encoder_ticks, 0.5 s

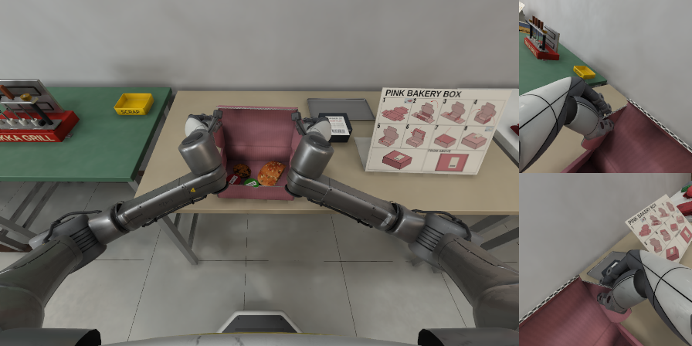R joints 33 32 -54 113 -18 -89 145, 679 -131 216, 75 38 -54, 47 -88 2, 0, tips 18 44 133, 27 58 136, 7 59 134, -11 44 67. L joints 33 33 -52 113 -17 -85 142, 687 137 218, 73 -42 -54, -51 -86 -2, 0, tips 17 -43 134, 26 -60 136, 7 -57 135, -11 -43 66. Torso joints 767. Base. Head 0 52. Camera 131 0 679, 61 0 -79, 0 -100 0
2427,2407,1437,3336,1838,1034,3697,0,18,44,133,27,58,136,7,59,134,-11,44,67,2418,2418,1461,3333,1853,1082,3668,0,17,-43,134,26,-60,136,7,-57,135,-11,-43,66,767,0,0,2048,2048,2639

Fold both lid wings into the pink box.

2429,2360,1411,3308,1773,1005,3721,0,17,51,130,23,49,133,7,55,133,-11,45,61,2416,2370,1436,3310,1784,1053,3693,0,18,-54,130,24,-52,133,6,-51,133,-11,-45,61,767,0,0,2048,2047,2639
